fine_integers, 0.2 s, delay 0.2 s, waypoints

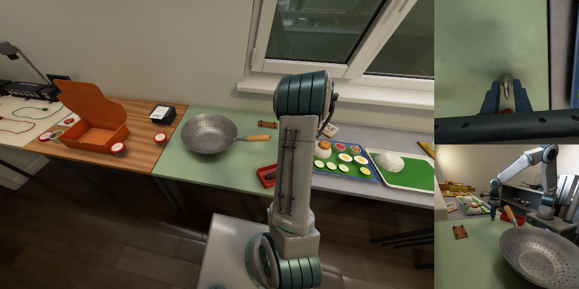R 539 -99 35, 0 0 -100, -6 -100 0, 20. Base. Camera 0 167 635, 64 14 -75, 21 -98 0
53896,-9884,3479,-31370,930,-38,2023,0,0,0

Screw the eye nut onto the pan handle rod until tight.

53903,-9876,3204,-31373,933,-53,2023,-2,0,4
